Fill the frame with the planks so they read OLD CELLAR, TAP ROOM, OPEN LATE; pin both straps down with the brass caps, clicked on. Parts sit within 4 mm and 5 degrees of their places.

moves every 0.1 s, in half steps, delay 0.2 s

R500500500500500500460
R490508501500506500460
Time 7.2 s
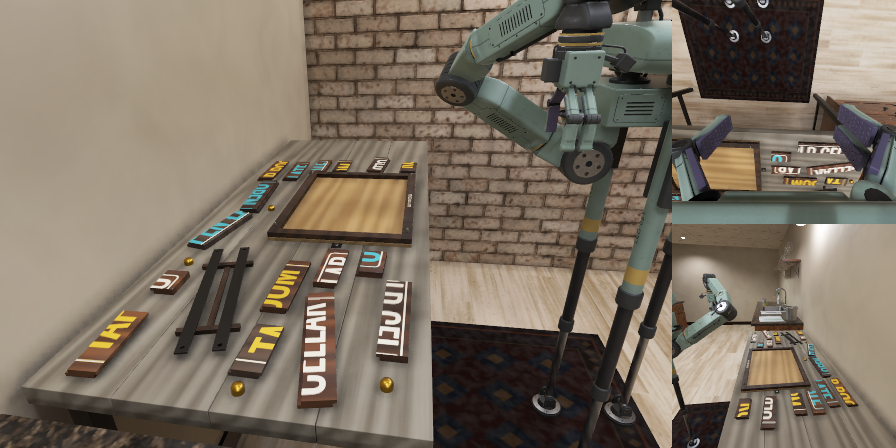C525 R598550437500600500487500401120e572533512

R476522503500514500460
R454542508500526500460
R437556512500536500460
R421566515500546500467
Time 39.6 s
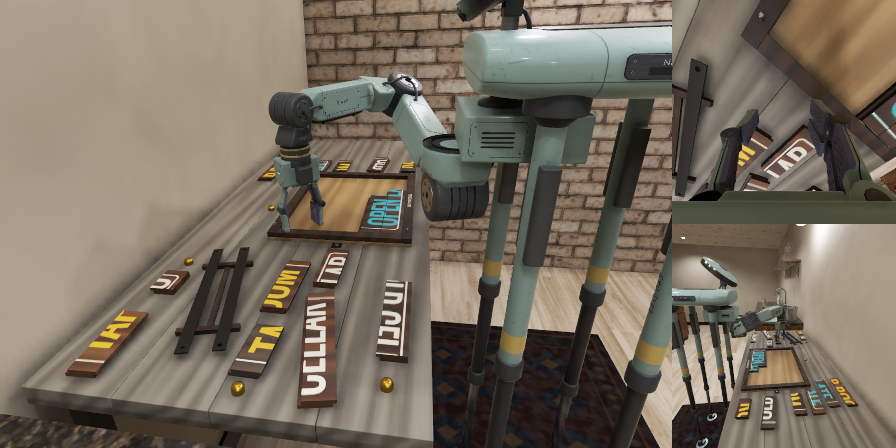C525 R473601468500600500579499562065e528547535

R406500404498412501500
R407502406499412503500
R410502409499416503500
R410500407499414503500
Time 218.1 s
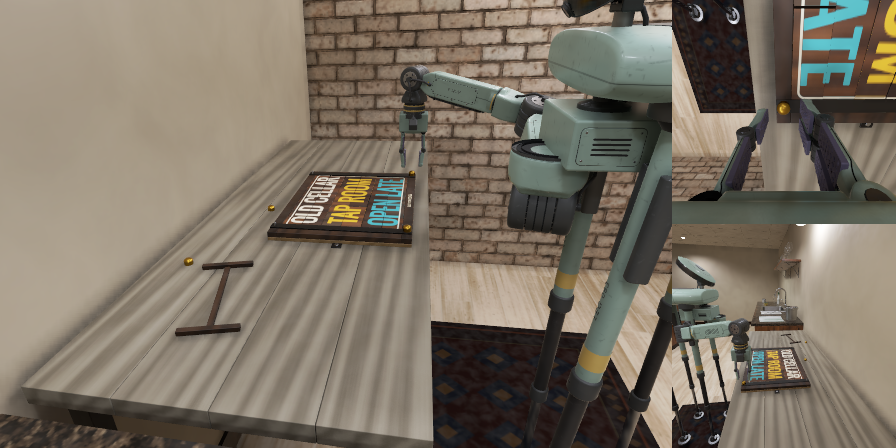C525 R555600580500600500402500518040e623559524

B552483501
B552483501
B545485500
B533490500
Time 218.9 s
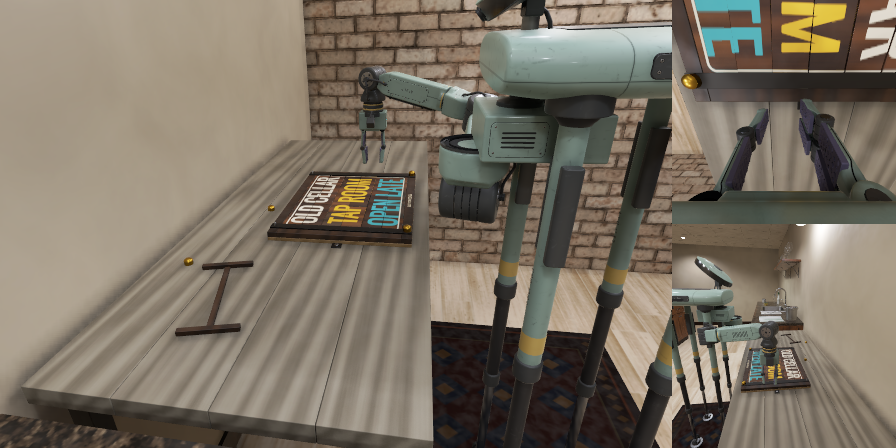C525 R527601594500600500402501518040e596559538

hold
hold
hold
R487500485
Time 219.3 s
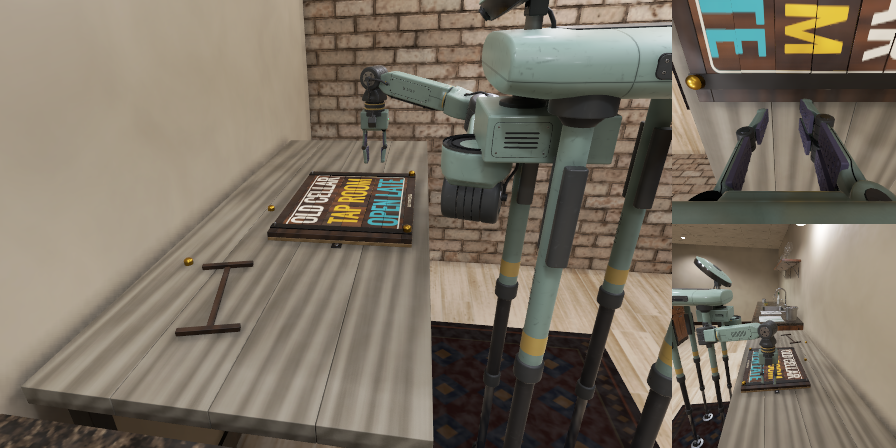C525 R528600594500600500402500518040e596559538

R470500465
R451500444
R437500428
R427502416
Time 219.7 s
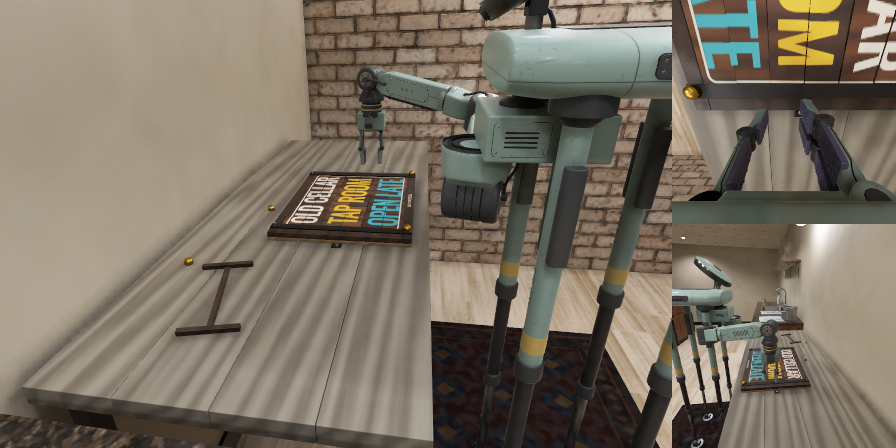C525 R524600589500600500402500518040e596559538

R420500408
R417500403
R417500403
R417502403
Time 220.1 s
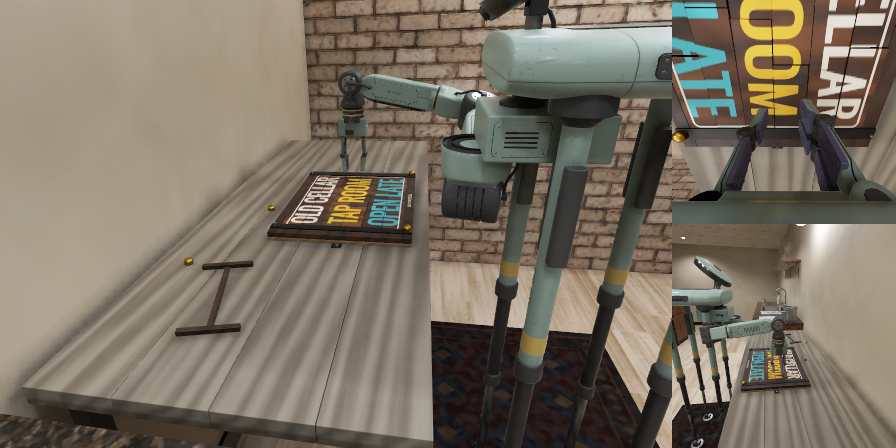C525 R507601569500600500402500518040e590557539

R417500405
R417500405
R420500406
R417502403
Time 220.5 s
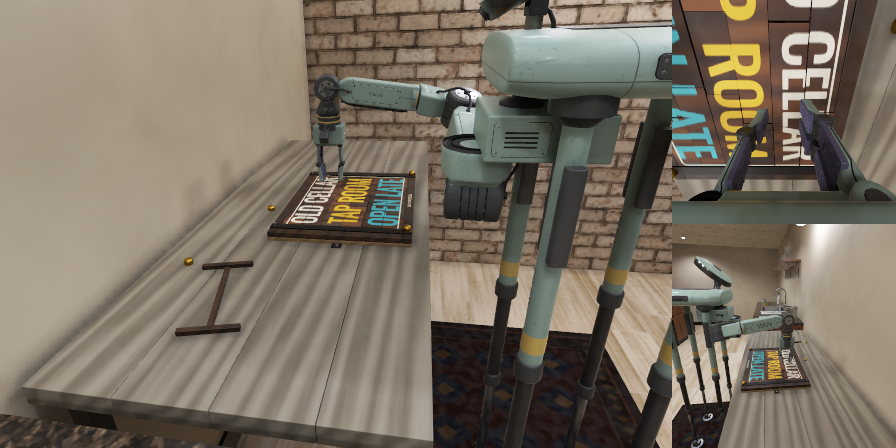C525 R490601549500600500402500518040e578555541

R417500403
R417500405
R417500405
R418502407
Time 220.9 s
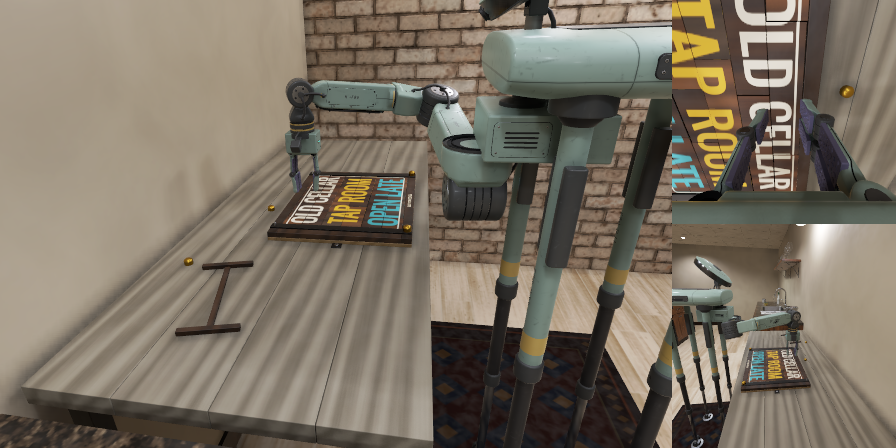C525 R472601529500600500402500518040e561552541

R417500403
R417500405
R417500405
R417500403
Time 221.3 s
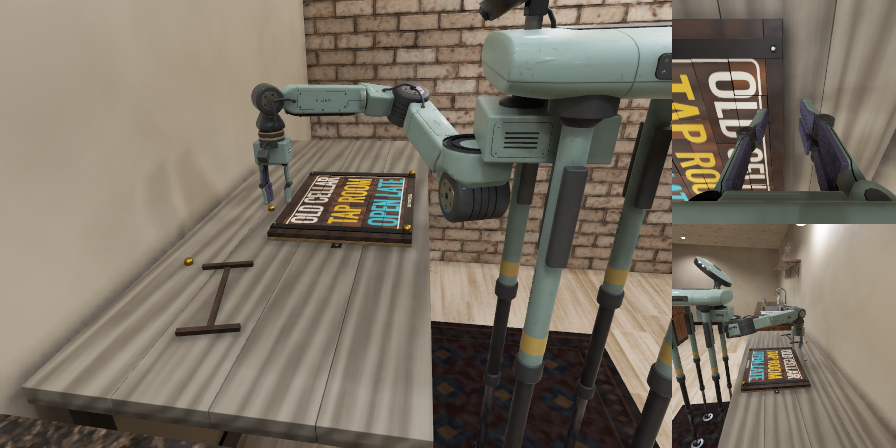C525 R455601509501600500402501518040e540550536

R417500403
R417500403
R417502405
R417502405
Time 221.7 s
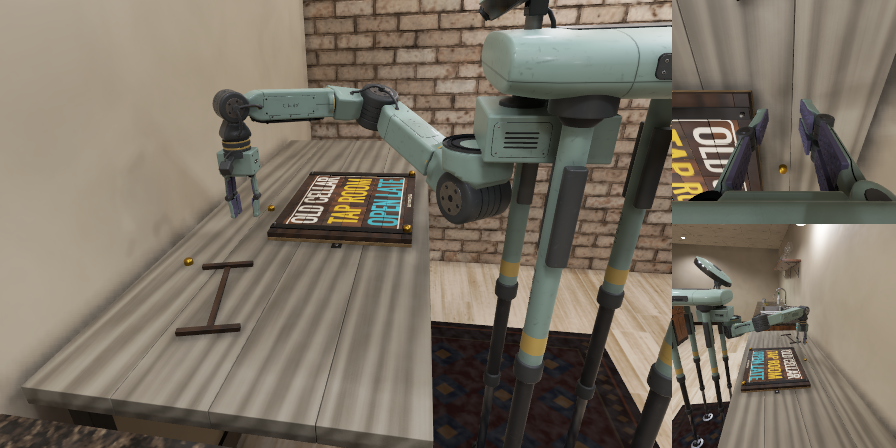C525 R440601491501600500402501518040e525550528

R417502405
R423506411
R437512428
R451518446
